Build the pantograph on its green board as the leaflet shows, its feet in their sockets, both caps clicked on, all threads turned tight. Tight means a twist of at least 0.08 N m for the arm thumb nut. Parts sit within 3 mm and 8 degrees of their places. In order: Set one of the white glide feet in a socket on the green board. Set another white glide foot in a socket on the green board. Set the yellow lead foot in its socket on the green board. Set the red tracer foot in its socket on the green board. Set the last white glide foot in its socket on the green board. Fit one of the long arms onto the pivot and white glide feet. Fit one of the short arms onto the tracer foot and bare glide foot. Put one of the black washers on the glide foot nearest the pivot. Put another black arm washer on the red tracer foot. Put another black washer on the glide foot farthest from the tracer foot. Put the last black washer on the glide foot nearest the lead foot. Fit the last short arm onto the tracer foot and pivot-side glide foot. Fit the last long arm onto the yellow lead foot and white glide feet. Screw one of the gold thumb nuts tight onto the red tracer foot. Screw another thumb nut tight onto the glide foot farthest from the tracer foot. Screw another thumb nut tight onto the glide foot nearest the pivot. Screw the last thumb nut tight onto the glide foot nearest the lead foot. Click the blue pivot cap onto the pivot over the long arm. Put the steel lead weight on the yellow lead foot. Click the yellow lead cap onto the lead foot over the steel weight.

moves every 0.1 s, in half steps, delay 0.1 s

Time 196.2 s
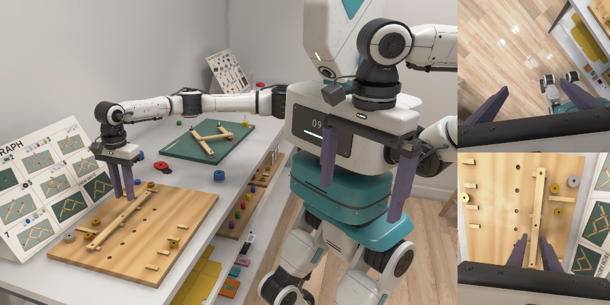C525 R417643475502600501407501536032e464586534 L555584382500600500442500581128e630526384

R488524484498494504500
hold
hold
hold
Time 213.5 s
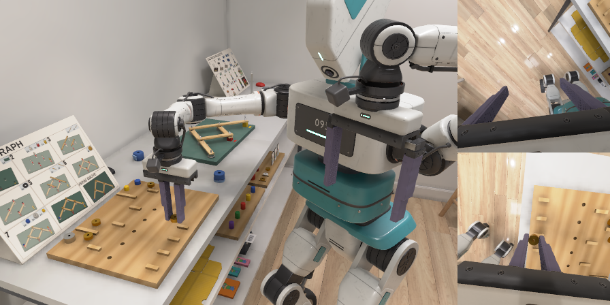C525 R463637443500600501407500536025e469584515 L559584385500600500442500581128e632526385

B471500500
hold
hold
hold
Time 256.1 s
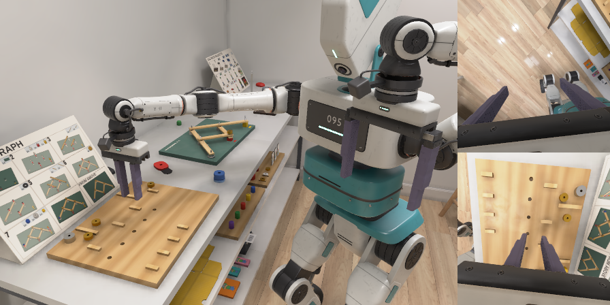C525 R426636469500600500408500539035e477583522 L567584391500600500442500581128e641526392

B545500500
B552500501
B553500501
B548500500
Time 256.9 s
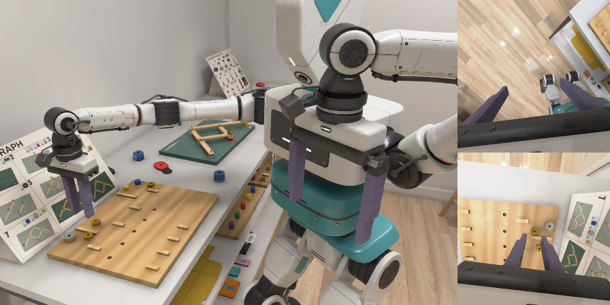C525 R397637449500600500408500538035e449583501 L538584370500600500442500581128e613526372

hold
hold
hold
hold
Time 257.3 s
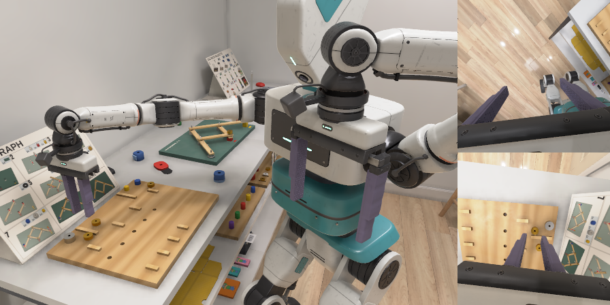C525 R398636449500600500408500538035e450583502 L539584371500600500442500581128e614526372

hold
R501524502
R501548502
R499552503
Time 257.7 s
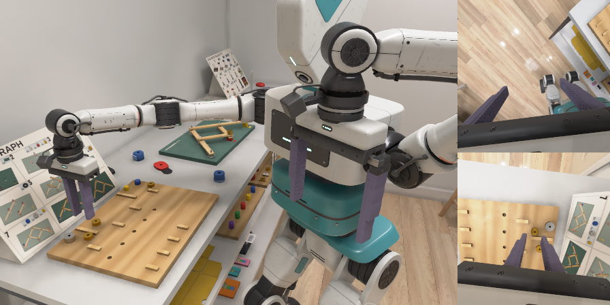C525 R398640449500600500408500538035e449584502 L539584371500600500442500581128e614526372

R499540503
R501522502
hold
R500500500
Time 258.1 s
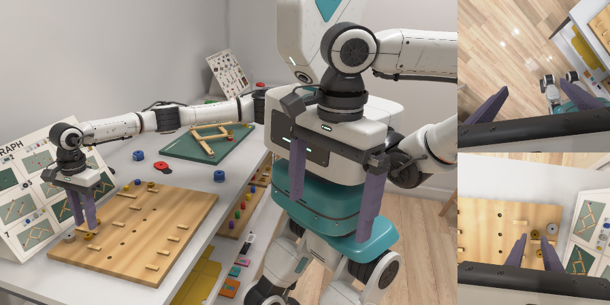C525 R398647449500600500408500538035e449588504 L539584371500600500442500581128e614526372

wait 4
R503500501
hold
hold
hold
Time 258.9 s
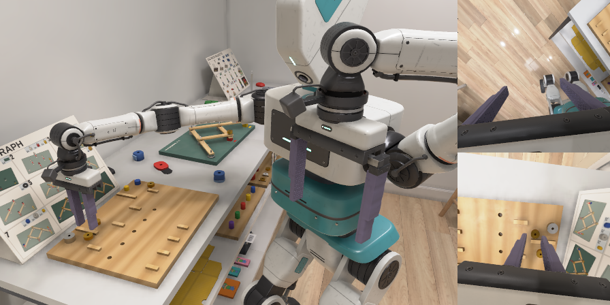C525 R398647450500600500408500538035e449588504 L539584371500600500442500581128e614526372

R498510501500486500500
R496522500500472500500
R496534500500468500500
R496540500500472500500
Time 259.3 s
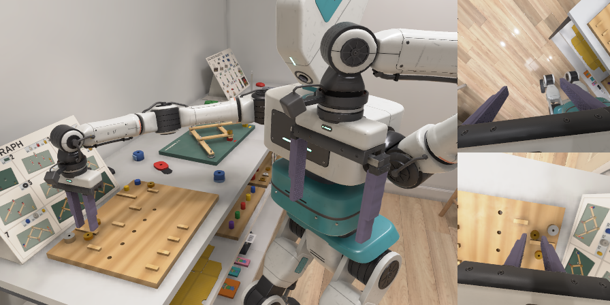C525 R398649450500600500404500529035e449589504 L539584371500600500442500581128e614526372

R497536499500484500500
R499526498
R500514500
hold
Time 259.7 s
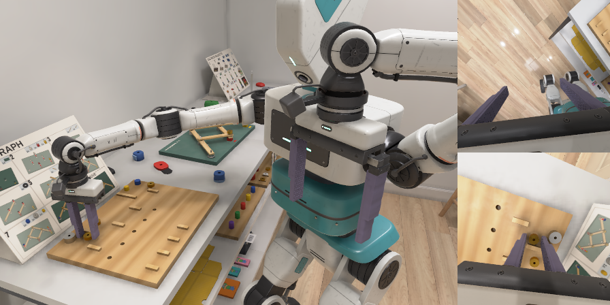C525 R397657449500600500401500516035e450592503 L539584371500600500442500581128e614526372

hold
R500500500500500500465
hold
hold
hold
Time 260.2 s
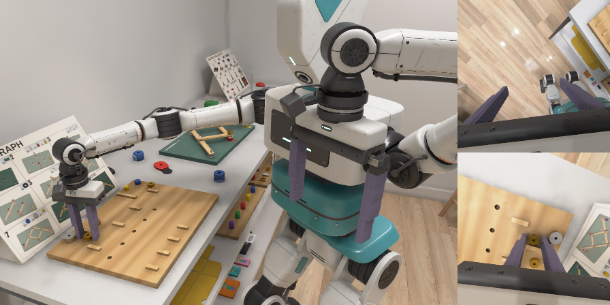C525 R397657450500600500401500516035e450593504 L539584371500600500442500581128e614526372

hold
hold
R500496500
R500478500
R500460500
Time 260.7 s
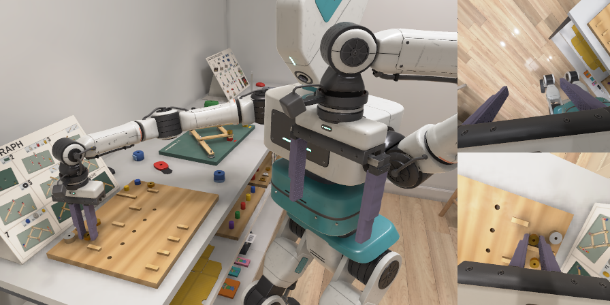C525 R397657450500600500401500516024e450593504 L539584371500600500442500581128e614526372

R500454500
R500458500
R500474500
hold
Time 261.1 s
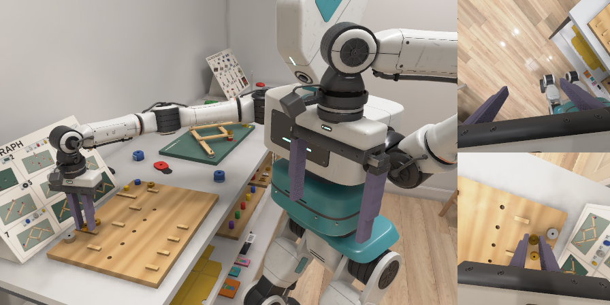C525 R397648450500600500401500516024e449588504 L539584371500600500442500581128e614526372

hold
hold
R502470508500498500500
R507444524500496500500
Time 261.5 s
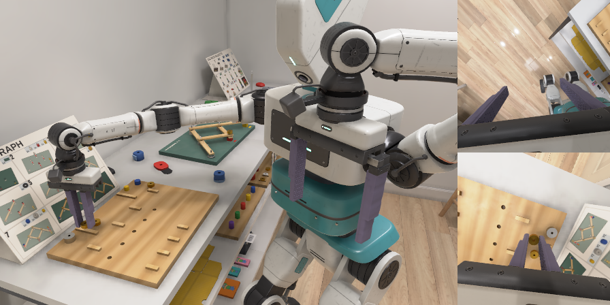C525 R397647450500600500401500516024e449588503 L539584371500600500442500581128e614526372

R517446562500494500500
R526466602500494500500
R532484625499494498500
R534496628501494497500
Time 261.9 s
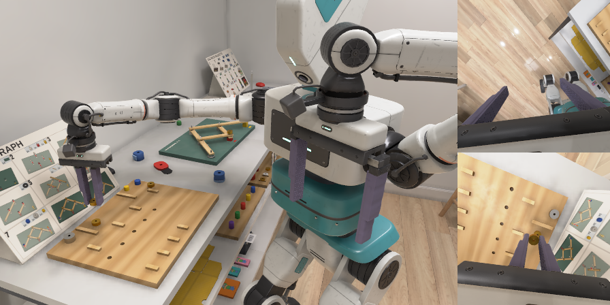C525 R401637466498600500401498511024e448585520 L539584371500600500442500581128e614526372

R536500627501494497500
R536500627501494497500
R535502630501494497500
R534502628501494497500
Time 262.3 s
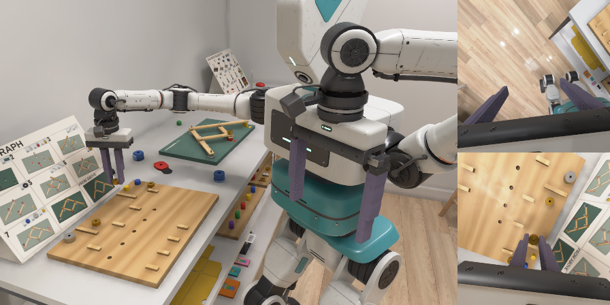C525 R409636494499600500400499507024e454587548 L539584371500600500442500581128e614526372

R534500628501494497500
R534500628501494497500
R536500627501494497500
R533500626502494499500
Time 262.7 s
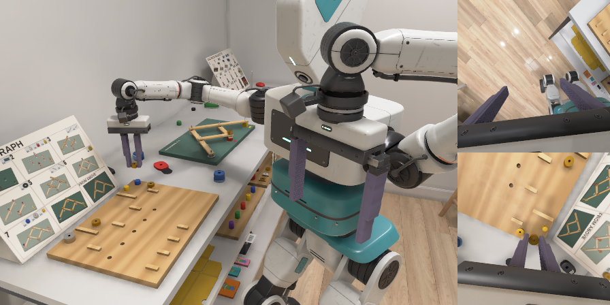C525 R416636522499600500400499502024e468585570 L539584371500600500442500581128e614526372

R533500626502494499500
R536500627501494497500
R535500625499494498500e582484547
R533500626500494500500e579488538
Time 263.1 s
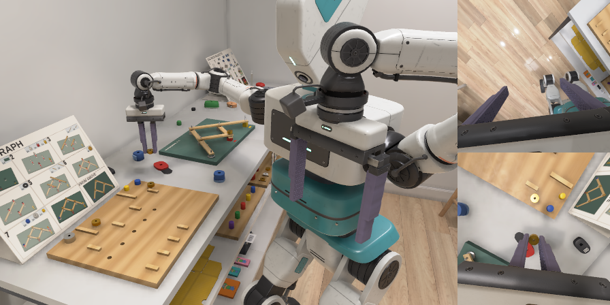C525 R424636550500600500400500497024e487581585 L539584371500600500442500581128e614526372

R533500626502494499500e572492530
R533500626502494499500
R533500626
R534500628503496501500
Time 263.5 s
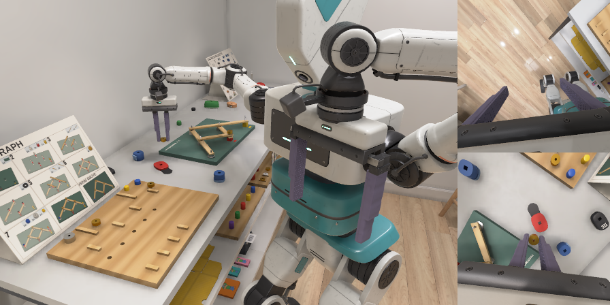C525 R431636577500600499400500493024e503579592 L539584371500600500442500581128e614526372

R533498626503494501500
R533498626502492499500e528498505
R533500626502494499500e520504502
R533502626503494501500e508504502
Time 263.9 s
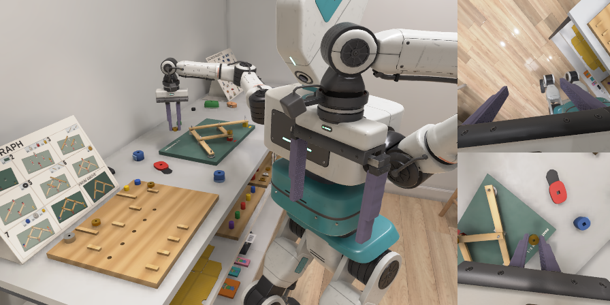C525 R439636605500600499401500488024e512577594 L539584371500600500442500581128e614526372

R533502626503494501500
R531506623502494499500
R528514609502494499500
R522520595503496501500
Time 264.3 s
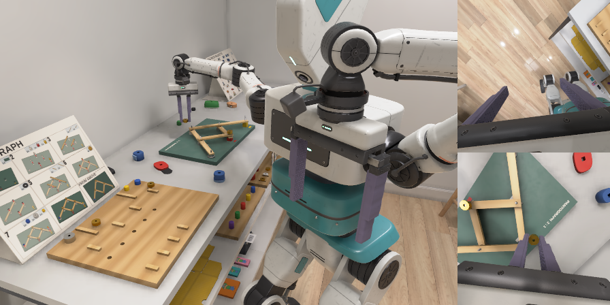C525 R446637632500600498401500484024e511577594 L539584371500600500442500581128e614526372

R518524580504496500500
R513528555504496500500
R504522532
R500510512
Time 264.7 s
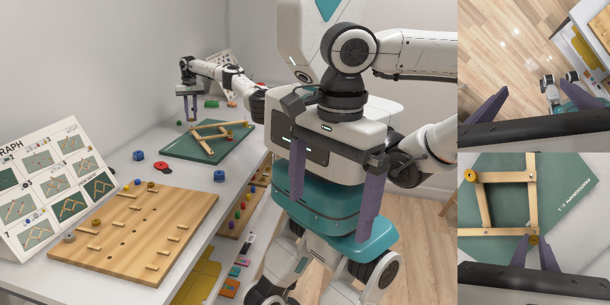C525 R451643647500600500402500482024e501579591 L539584371500600500442500581128e614526372

hold
hold
hold
R499500498
R499502494
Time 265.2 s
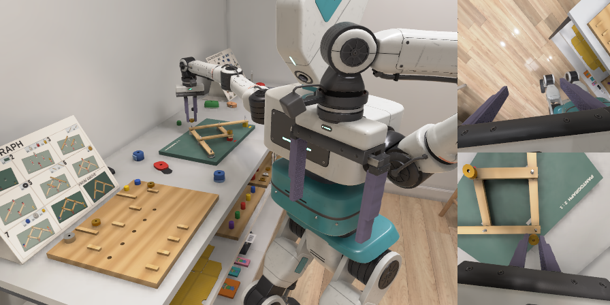C525 R450644648500600500402500481024e499580591 L539584371500600500442500581128e614526372

R499504491
R499504489
R499504489
R500506488
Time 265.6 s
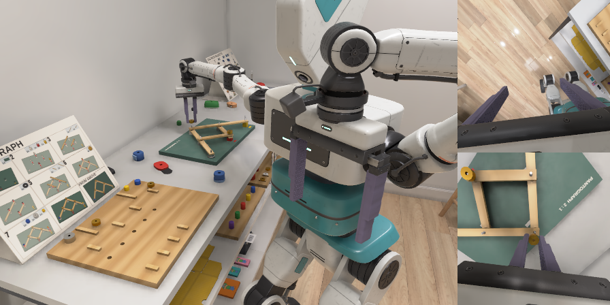C525 R450644646500600501402500481024e502580592 L539584371500600500442500581128e614526372

R501506490
R499504491
R499504494
R501508497
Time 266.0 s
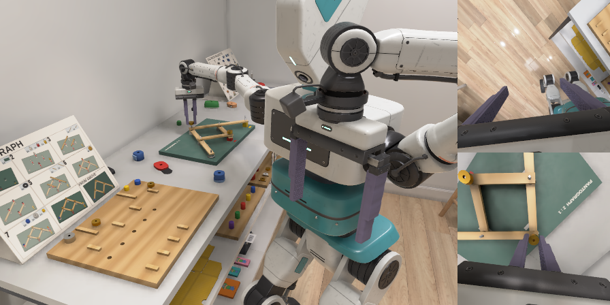C525 R450646644500600501402500481024e505580593 L539584371500600500442500581128e614526372

R500508500
R500508500
R500508500
R500508500
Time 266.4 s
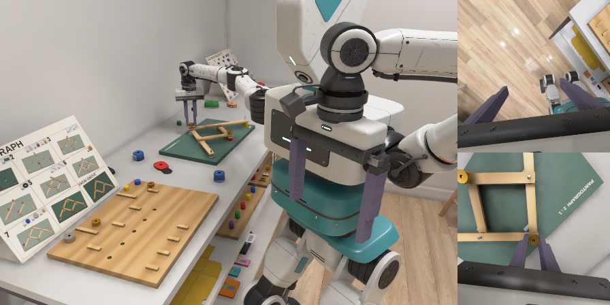C525 R450648644500600500402500481024e505581593 L539584371500600500442500581128e614526372

R500506500
hold
hold
R500502500500544500500e497508502
R500502500498590501500
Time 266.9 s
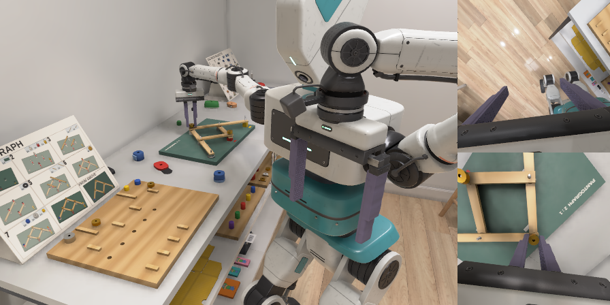C525 R450648644500600500402500481024e506581593 L539584371500600500442500581128e614526372

R500502500498608501500
R500502500500610500500
R500502500500608500500
R500502500500608500500e504506500
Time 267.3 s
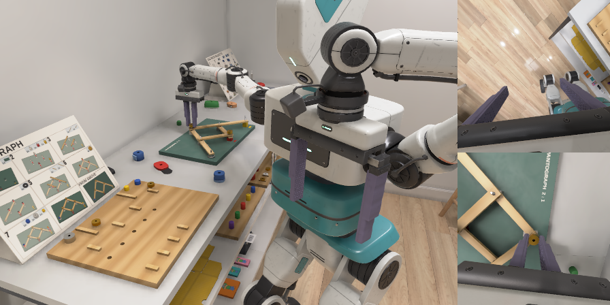C525 R450648644500600500415500553024e505581593 L539584371500600500442500581128e614526372

R500502500500608500500
R500502500500608500500
R500502500500608500500
R500502500500608500500
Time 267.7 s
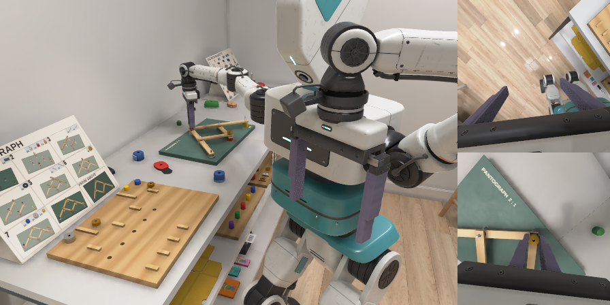C525 R451648644500600500481500598024e505581593 L539584371500600500442500581128e614526372

R499502498500608500500
R499502498500608500500e504504500
R500502500500608500500
R498502501500610500500
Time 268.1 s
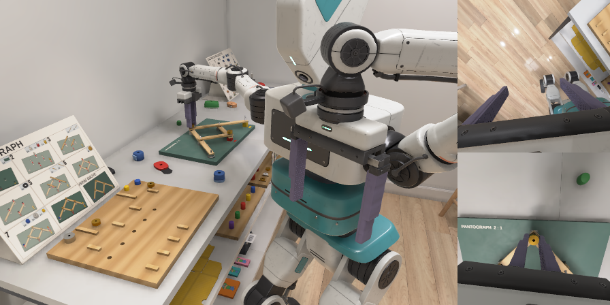C525 R451648644500600500559500581024e506581593 L539584371500600500442500581128e614526372

R497502499500610500500
R497502499500608500500e503502498
R498502501501608502500
R498502501500608500500
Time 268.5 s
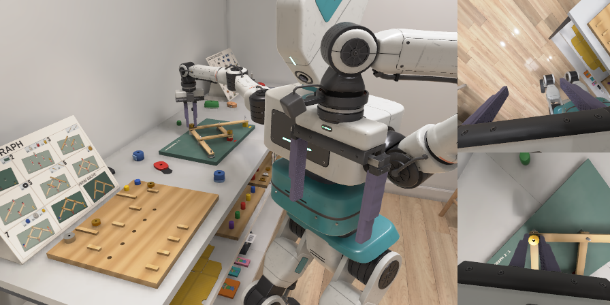C525 R450648644500600500599500511024e505581593 L539584371500600500442500581128e614526372

R498502501500608500500
R498502501500608500500e503504498
R498502501500608500500
R498502501500608500500
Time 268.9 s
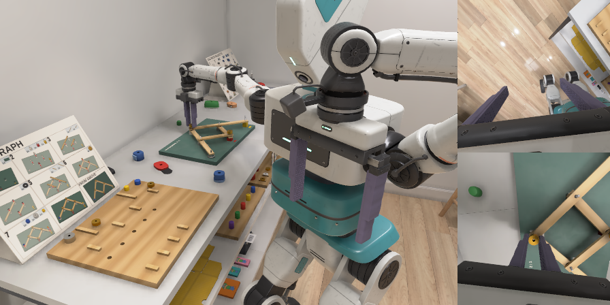C525 R450648644500600500576500435024e505581593 L539584371500600500442500581128e614526372

R498502501500608500500
R498502501501608502500
R498502501500608500500e504504500
R500502500500602500500 Le500500500
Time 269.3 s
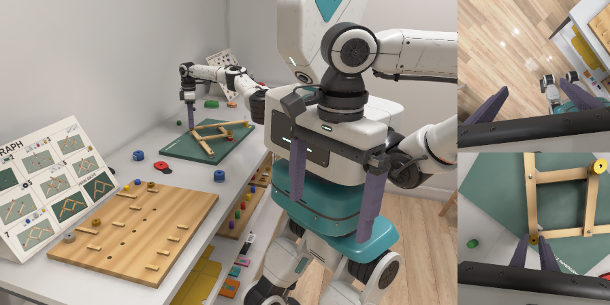C525 R450649644500600500504500400024e505580592 L539584371500600500442500581128e614526372

R498502501500564500500e501500497
R500502500500522500500
hold
hold
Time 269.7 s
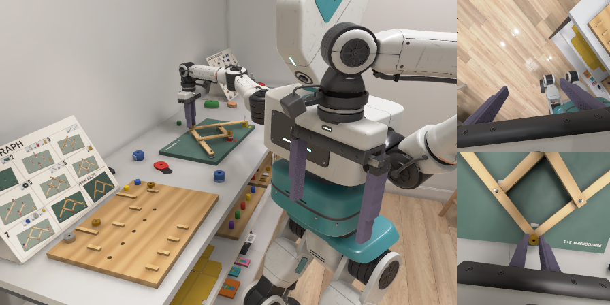C525 R450649644500600500456500410024e505580593 L539584371500600500442500581128e614526372

R500502500500498500510
R500502500500498500508
hold
hold
hold
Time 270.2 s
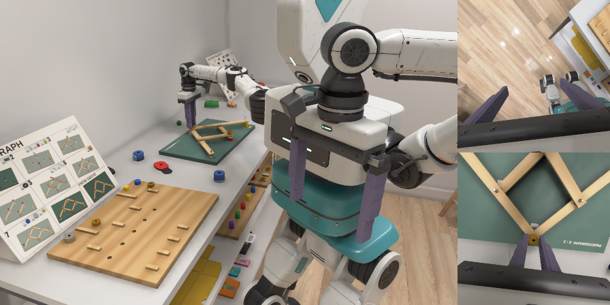C525 R450649644500600500457500410032e505580593 L539584371500600500442500581128e614526372

R500500500500500500500
R500500500500492500500
R500500500500454500500
R500500500500414500500
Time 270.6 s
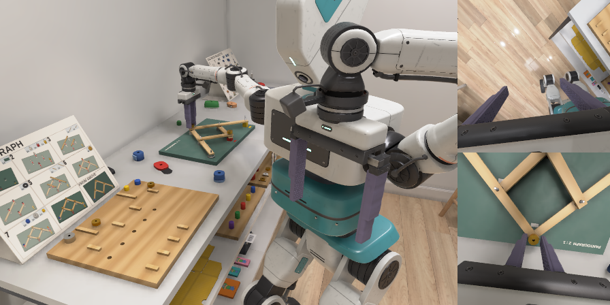C525 R450649644500600500463500407032e505580593 L539584371500600500442500581128e614526372

R501500502500396500500
R501500502500392500500
R500500500500392500500e498506501
R500500500500392500500
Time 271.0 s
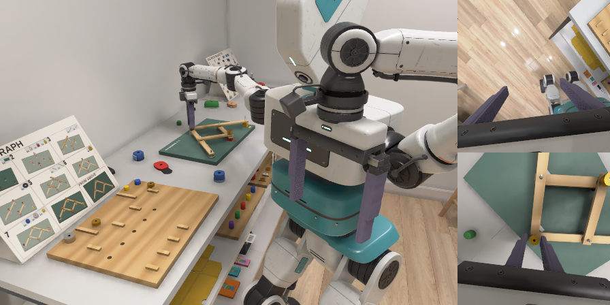C525 R450649644500600500539500408032e505580592 L539584371500600500442500581128e614526372

R500500500500392500500
R500500500502392499500
R499502498500392500500
R500502500500392500500e503506501
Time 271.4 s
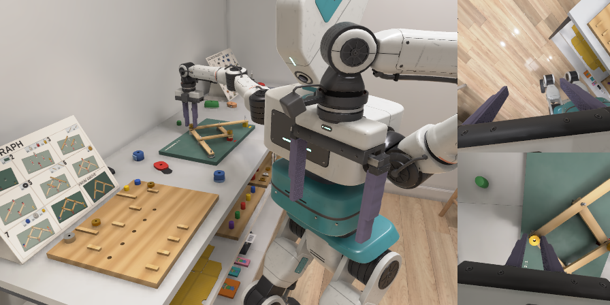C525 R450649644500600500594500466032e505580592 L539584371500600500442500581128e614526372

R501500502500392500500
R500500500500392500500
R500500500500392500500
R500500500500392500500
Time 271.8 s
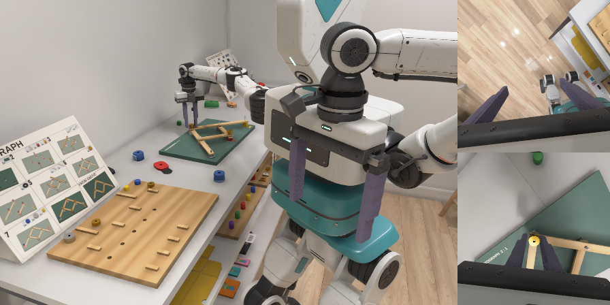C525 R450649644500600500589500546032e505581593 L539584371500600500442500581128e614526372

R500500500500392500500e501508502
R500500500500392500500
R500500500498392501500
R500500500500392500500
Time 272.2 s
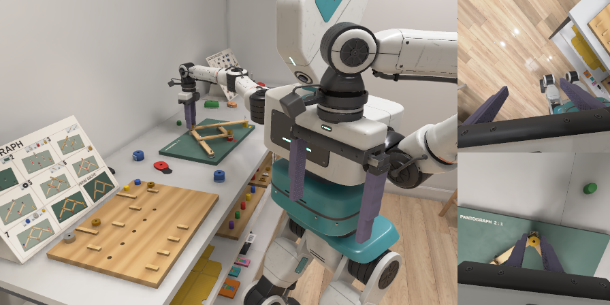C525 R450649644500600500527500596032e505582593 L539584371500600500442500581128e614526372

R500500500500392500500
R500500500500392500500
R500500500500392500500e497506502
R500500500500392500500
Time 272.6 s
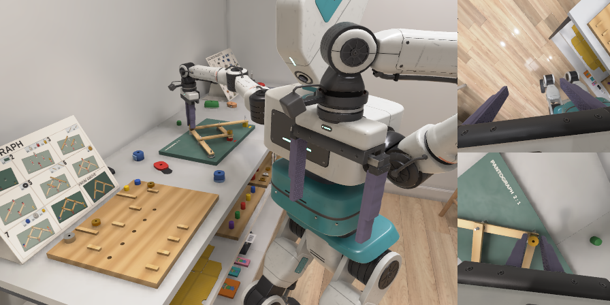C525 R450649644500600500448500585032e505581593 L539584371500600500442500581128e614526372

R500500500500392500500
R500500500500392500500
R500500500500392500500
R500502500500390500500e500506500
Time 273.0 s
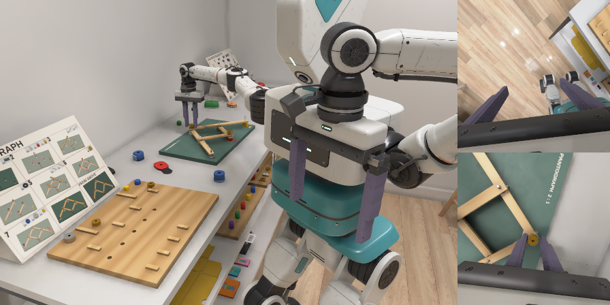C525 R450649644499600500402499520032e505581593 L539584371500600500442500581128e614526372

R500502500500392500500
R500500500500400500468
R500500500502438499500
R500500500502478499500
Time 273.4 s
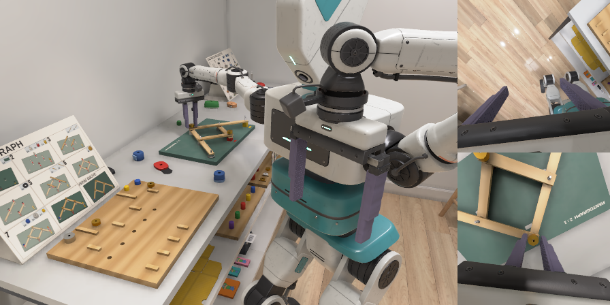C525 R450649644499600500415499447032e505582593 L539584371500600500442500581128e614526372

hold
hold
hold
R500500500500508500500
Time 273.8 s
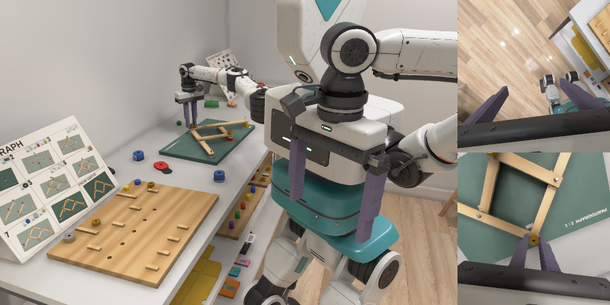C525 R450649644500600500417500444024e505582593 L539584371500600500442500581128e614526372

R500500500500546500500
R500500500500588500500e500504500
R500500500500606500500
R499500498498608501500
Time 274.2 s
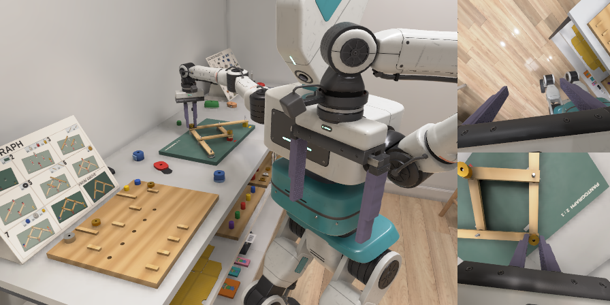C525 R450649644500600501401500485024e505582593 L539584371500600500442500581128e614526372

R499500498498608501500
R499500498500608500500
R497500499500610500500e502504499
R497500499501610502500 Le500502500
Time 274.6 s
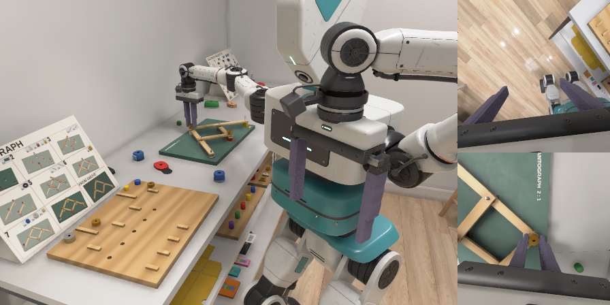C525 R450649644501600500422500562024e505581593 L539584371500600500442500581128e614526372

R498502501499610503500
R500500500501608502500
R500500500500608500500
R500500500500610500500
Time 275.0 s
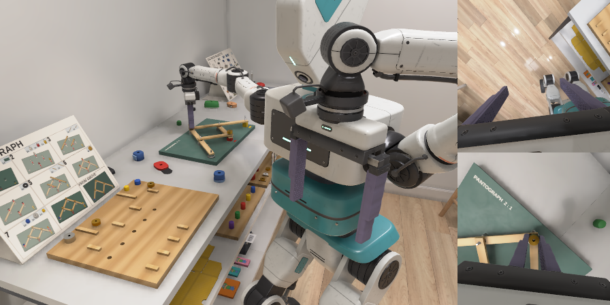C525 R450649644500600501493500600024e505582593 L539584371500600500442500581128e614526372

R498500501500610500500
R497500499500610500500
R499500498501610502500
R499502498501608502500
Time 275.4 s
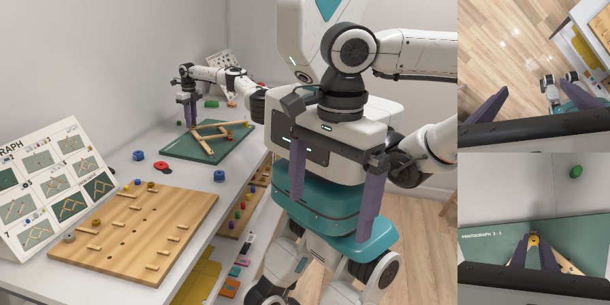C525 R450649644501600500570499572024e504581592 L539584371500600500442500581128e614526372

R500502500499608503500e499506503
R497500499498610501500
R497500499500610500500
R497502499500610500500
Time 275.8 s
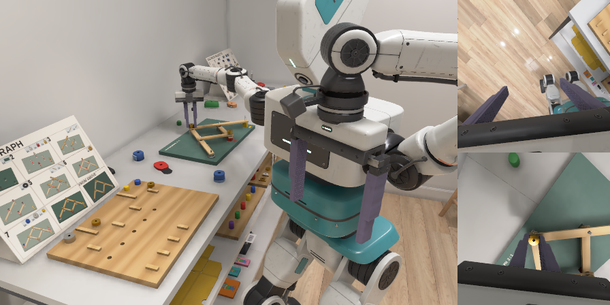C525 R450649644501600500600499497024e505581593 L539584371500600500442500581128e613527372

R500500500501608502500
R498500501501608502500e504506502
R498500501499610503500
R498502501499610503500
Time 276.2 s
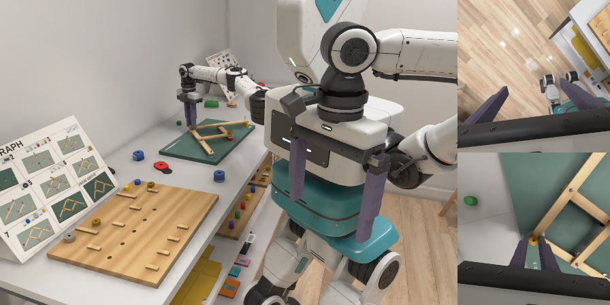C525 R450649644500600500566500425024e505581593 L539584371500600500442500581128e614526372

R500500500500610500500
R500500500500610500500
R500500500500610500500
R500500500500602500500e500506500
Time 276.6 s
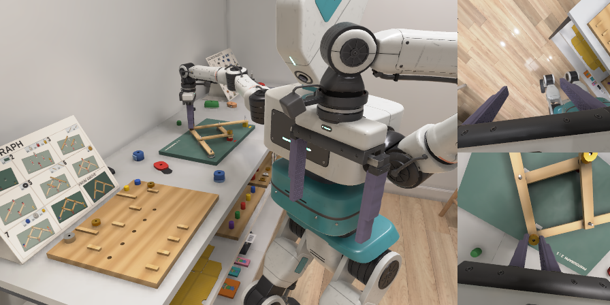C525 R450649644500600500488500401024e505580593 L539584371500600500442500581128e614526372

R500500500500562500500
R500500500498522501500
hold
hold
